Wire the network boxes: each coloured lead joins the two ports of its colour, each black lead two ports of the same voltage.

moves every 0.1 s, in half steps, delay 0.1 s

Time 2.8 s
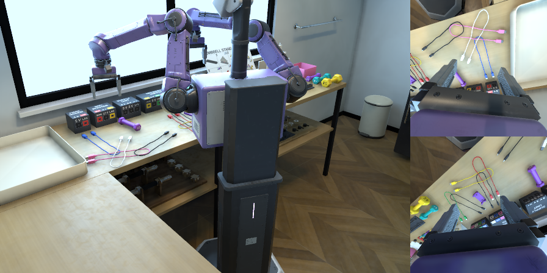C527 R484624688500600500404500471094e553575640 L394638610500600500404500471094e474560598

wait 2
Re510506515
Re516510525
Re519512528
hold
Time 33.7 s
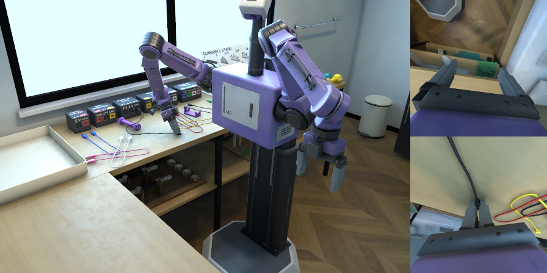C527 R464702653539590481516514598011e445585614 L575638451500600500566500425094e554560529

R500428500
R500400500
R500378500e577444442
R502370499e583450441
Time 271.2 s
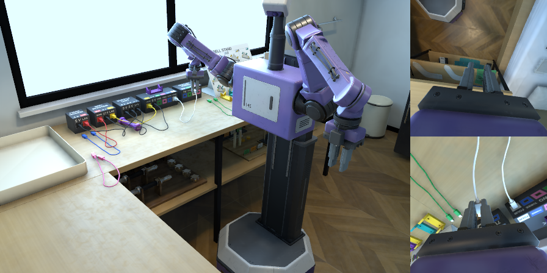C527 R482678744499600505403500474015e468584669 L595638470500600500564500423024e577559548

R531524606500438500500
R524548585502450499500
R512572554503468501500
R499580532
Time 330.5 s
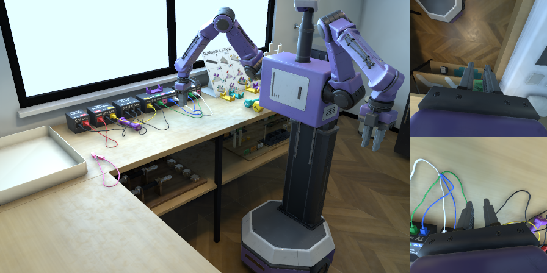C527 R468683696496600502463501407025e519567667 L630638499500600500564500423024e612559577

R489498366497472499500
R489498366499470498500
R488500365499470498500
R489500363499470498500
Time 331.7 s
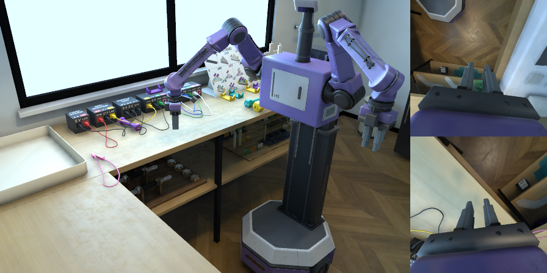C527 R464683625499600500515501401025e529575639 L630638499500600500564500423024e612559577

R489498366499470498500
R489498366500470500500e480544473
R490498368498472501500e473548477
R490498375498474501500e472554475
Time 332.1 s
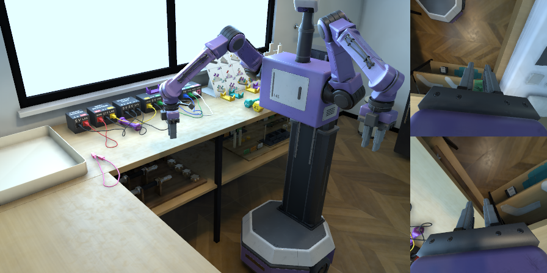C527 R462682601500600501533501406025e526581634 L630638499500600500564500424024e612559577

R490498401497478499500
R493500431499484498500
R496500462
hold
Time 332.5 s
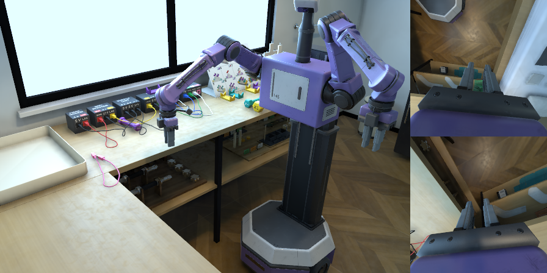C527 R461682584500600500545500410025e522590630 L630638499500600500564500423024e612559577

hold
hold
hold
hold
B503500500
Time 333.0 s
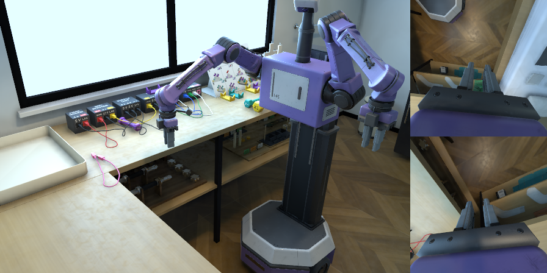C527 R461682583500600500545500411025e521592630 L630638499500600500564500423024e612559577

B511500500
B524500500
B537500501
B549500501
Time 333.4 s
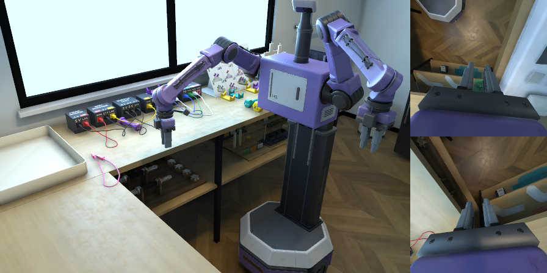C527 R457681580500600500545500411025e518592627 L626638496500600500564500424024e609559575

B558500501
B564500501
B567500501
B568500501
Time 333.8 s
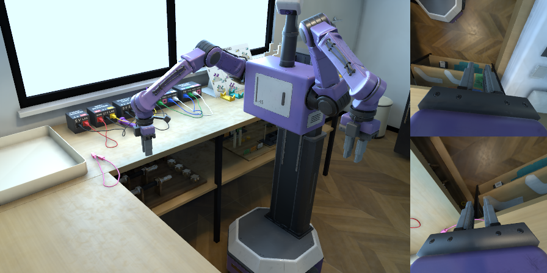C527 R438682563500600500545500411025e501592612 L607638480500600500565500424024e592559560

B566500501
B561500501
B554500501
B544500500
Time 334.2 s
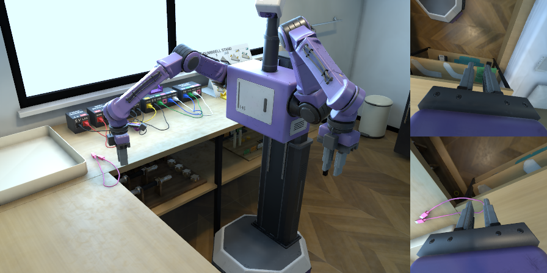C527 R418683545501600500545500411025e480592594 L587639462501600501565500424024e571559542

B533500500
B520500500
hold
hold
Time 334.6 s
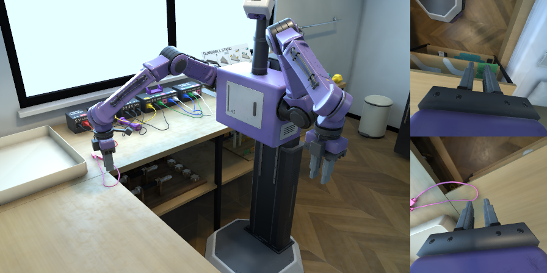C527 R409683537501600500545500411025e469592584 L578639454501600501565500424024e560559533

hold
hold
hold
R496516501500500500495
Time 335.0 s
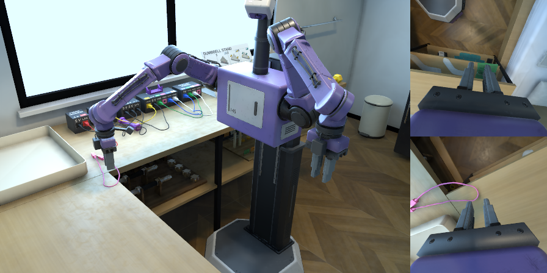C527 R410682538500600500545500411025e469592584 L579638455500600500565500424024e560559533

R496528505
R495538511
R495540511
R497530507
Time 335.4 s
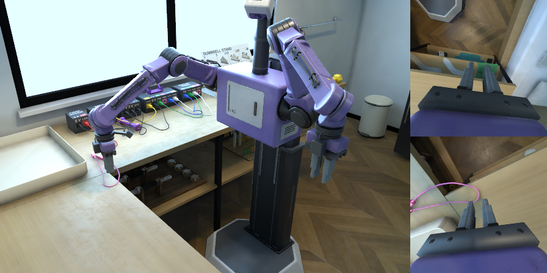C527 R409687538500600500545500411020e468593584 L578638455500600500565500424024e560559533

hold
hold
hold
hold
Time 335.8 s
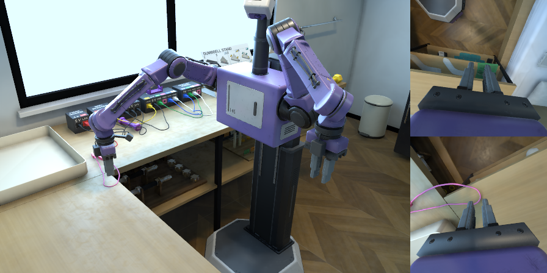C527 R409690539500600500545500411020e467595584 L578638455500600500565500424024e560559533

hold
R502510499500494500500
R503522498500488500500
R506540498500484500500
R504550499500484500500
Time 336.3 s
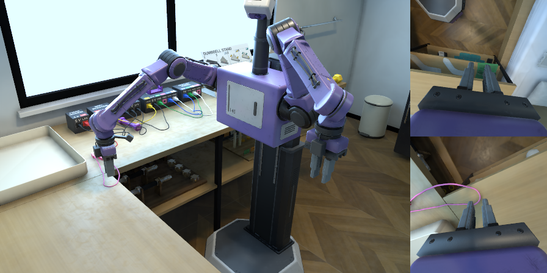C527 R409691539500600500548500412020e467596584 L578638455500600500565500424024e560559533

R503554501
R502550499500494500500
R500542500
R500532500
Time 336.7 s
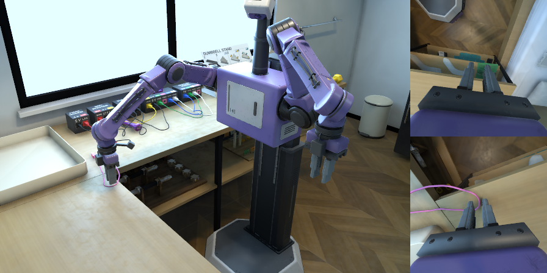C527 R409700539500600500554500416020e465600583 L578638455500600500565500424024e560559533

R500520500
R500510500
hold
hold
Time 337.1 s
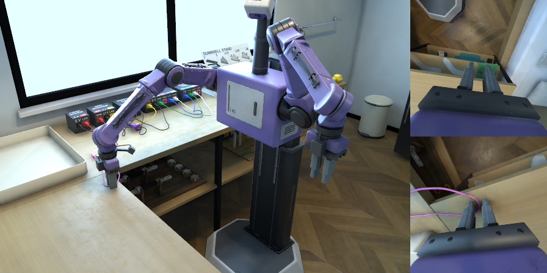C527 R409704539500600500555500416020e464603582 L578638455500600500565500424024e560559533

R501500502500500500480
hold
hold
hold
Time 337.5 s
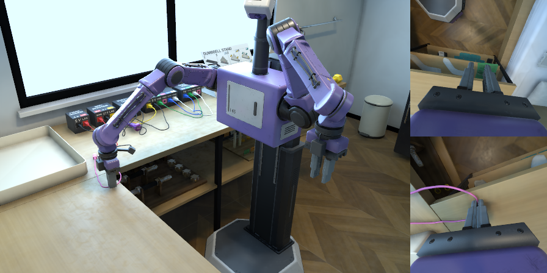C527 R410704539500600500555500416003e465603582 L578638455500600500565500424024e560559533

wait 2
R499486503
R499468510
R498440523
R496420538
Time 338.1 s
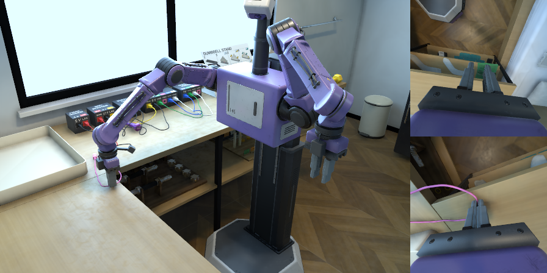C527 R409703539500600500555500416003e465601582 L578638455500600500565500424024e560559533

R496406555
R494400571
R493400581e525418546
R493400584
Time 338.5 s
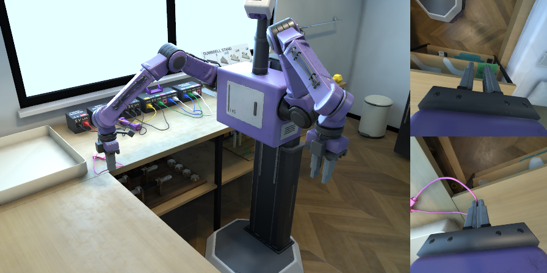C527 R409687548500600499555500416003e468588588 L578638455500600500565500424024e560559533

R493396581
R495392573
R496386563
R497382550
